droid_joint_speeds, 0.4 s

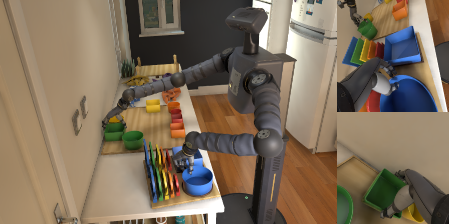R joints 64 18 -59 42 41 -52 28, 763 -219 68, -1 0 -100, 100 -6 -1, 96, tips 15 -15 122, 21 110 122, 4 109 124, -13 109 120, -27 100 105. L joints 59 71 -85 117 79 -47 -16, 405 246 62, -11 12 -99, -49 86 16, 21, tips 15 -29 124, 24 -65 125, 6 -65 125, -10 -41 62, -22 -40 56. Torso joints 788. Base. Camera 563 1279 894, -7 -89 -45, -99 11 -5

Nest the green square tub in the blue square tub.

[0.00, 0.00, 0.00, 0.00, 0.00, 0.00, 0.00, 0.01, 0.000, 0.000, 0.000, 0.000, 0.000, 0.000, 0.000, 0.000, 0.000, 0.000, 0.000, 0.000, 0.000, 0.000, 0.000, 0.01, 0.01, 0.00, 0.01, 0.01, -0.01, 0.00, 0.77, 0.000, 0.000, 0.000, 0.000, 0.000, 0.000, 0.000, 0.000, 0.000, 0.000, 0.000, 0.009, -0.001, 0.002, 0.005, 0.000, 0.000, 0.000, 0.000]
